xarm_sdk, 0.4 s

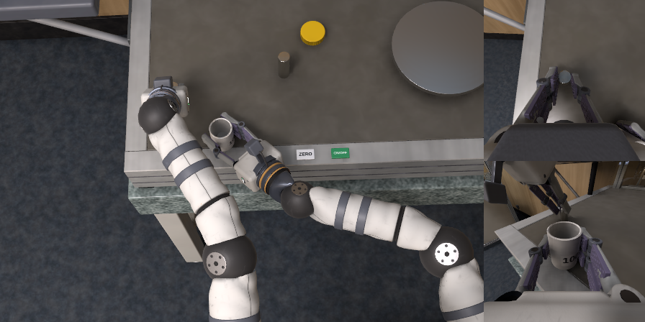R 584 250 33, 71 65 -27, 67 -75 -4, 44. L 679 347 45, 61 3 -79, 5 -100 0, 23. Camera 77 149 1247, 34 5 -94, -2 -100 -6
right.set_servo_cartesian([584.4, 250.4, 32.9, -172.2, -74.3, 34.3])
right.set_gripper_position(309)
left.set_servo_cartesian([678.8, 346.8, 44.6, 180.0, -37.7, 2.7])
left.set_gripper_position(161)

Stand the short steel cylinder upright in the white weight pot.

right.set_servo_cartesian([592.4, 233.2, 65.2, -197.4, -70.5, 57.4])
right.set_gripper_position(244)
left.set_servo_cartesian([667.5, 327.5, 91.6, 169.7, -40.1, 7.3])
left.set_gripper_position(0)
